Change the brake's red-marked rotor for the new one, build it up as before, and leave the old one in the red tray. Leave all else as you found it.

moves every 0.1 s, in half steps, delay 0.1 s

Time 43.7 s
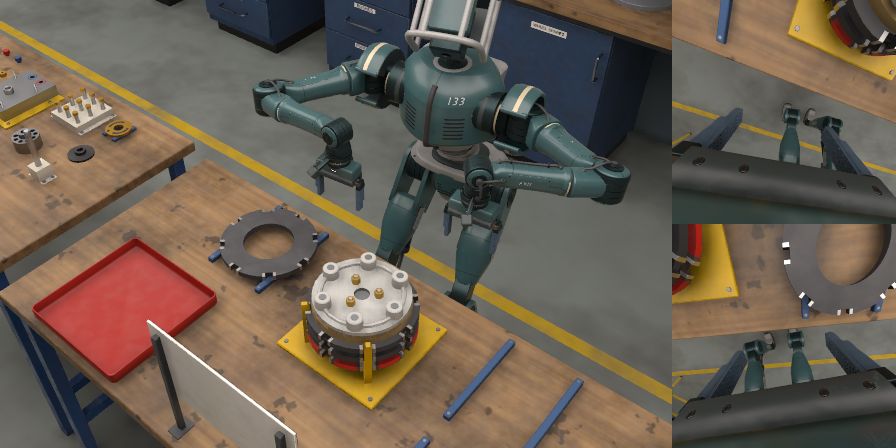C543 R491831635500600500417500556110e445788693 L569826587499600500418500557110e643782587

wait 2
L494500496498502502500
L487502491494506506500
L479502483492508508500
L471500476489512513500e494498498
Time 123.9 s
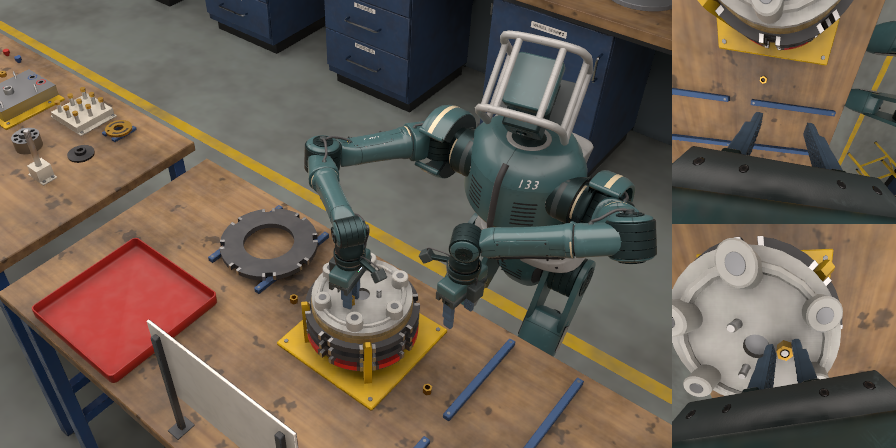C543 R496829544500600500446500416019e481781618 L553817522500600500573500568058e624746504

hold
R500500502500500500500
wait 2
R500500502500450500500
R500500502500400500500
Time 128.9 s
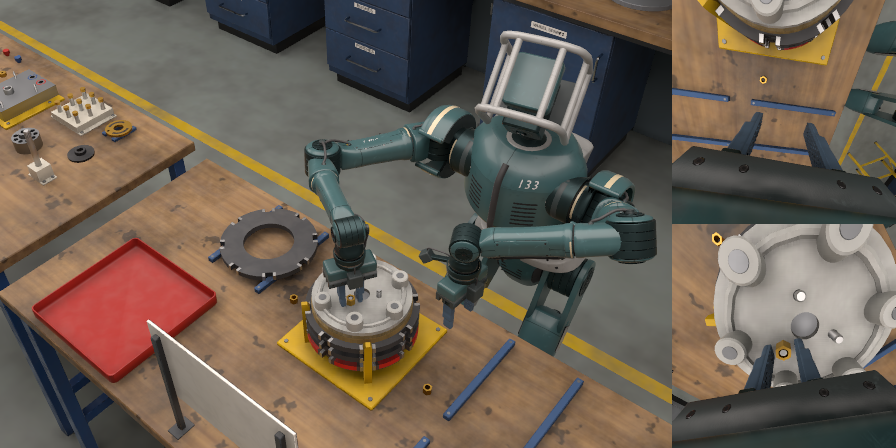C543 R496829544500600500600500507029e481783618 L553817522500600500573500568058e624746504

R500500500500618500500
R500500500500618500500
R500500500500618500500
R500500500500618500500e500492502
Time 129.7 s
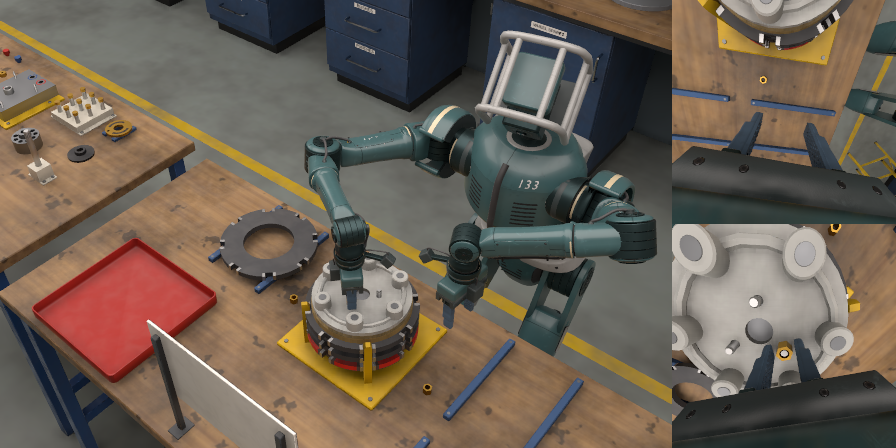C543 R496829544500600500485500401029e481781618 L553817522500600500573500568058e624746504

R500500500502568500500
R500500500502524500500
R502498500500504500500
hold
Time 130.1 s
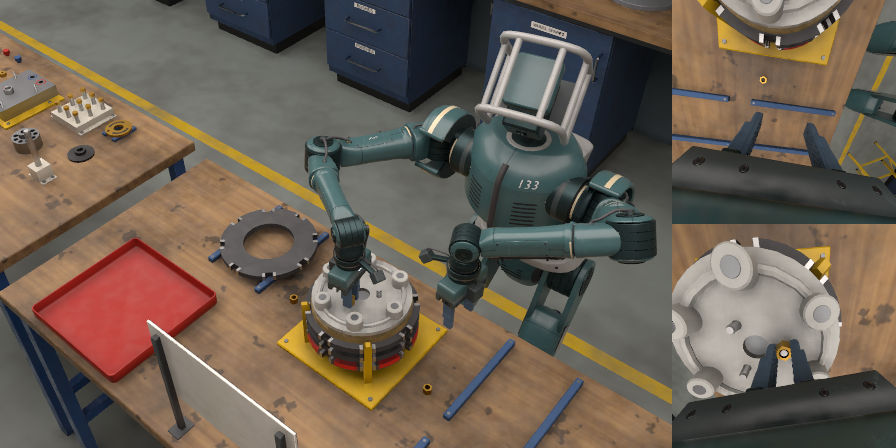C543 R496829544500600500446500416018e481781618 L553817522500600500573500568058e624746504

hold
R502498502500450500500
R502498502500400500500e500498500
R502498500500382500500
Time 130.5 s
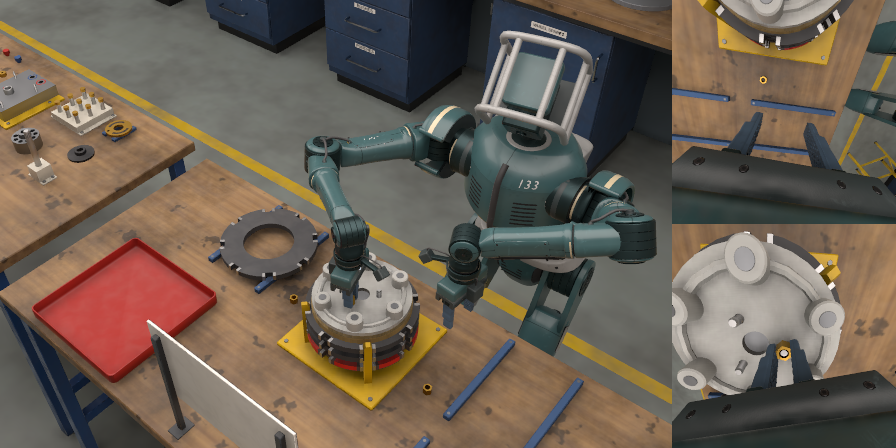C543 R496829544500600500468500405018e481781618 L553817522500600500573500568058e624746504

R502498500500380500500
R502498500500380498500
R502498500500380498500
R502498500500382500500
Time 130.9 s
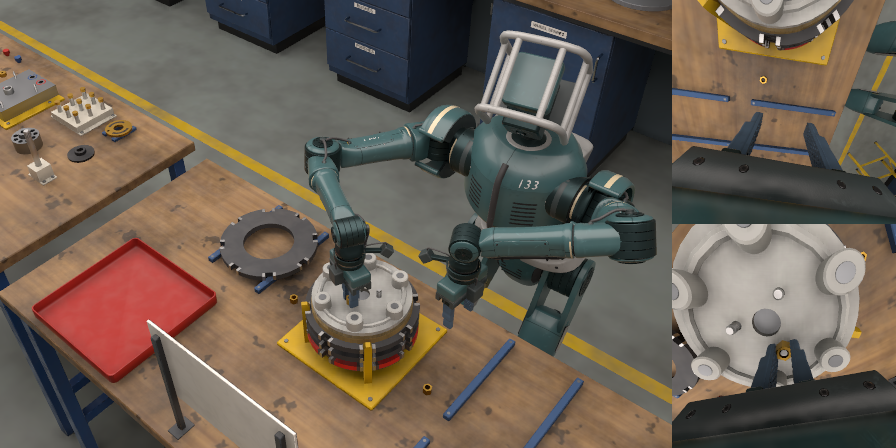C543 R496829544500600500564500423018e481782618 L553817522500600500573500568058e624746504

R502498500500382498500
R502498500500382498500
R502498500500382500500
R502498500500382498500
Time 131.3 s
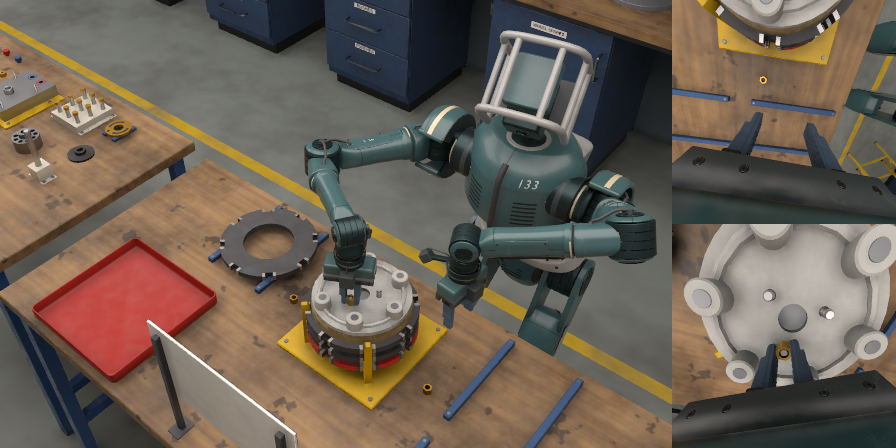C543 R496829544499600500600501501018e481784618 L553817522500600500573500568058e624746504

R502498500500382498500e500500500
R502498500500382500500
R502498500500382498500
R502498500502382498500
